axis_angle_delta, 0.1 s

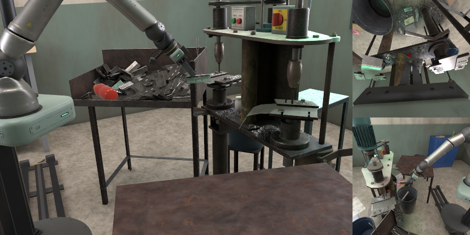R 545 430 906, 52 33 -79, -54 84 0, 6. Base. Camera 978 -808 1190, -36 87 -34, 93 36 -5

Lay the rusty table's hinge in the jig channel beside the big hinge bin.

position: 0.0 0.0 0.0; rotation: 0.89 -0.04 0.46 0.1; gripper: 0.0
base: -0.3 0.2 1.8
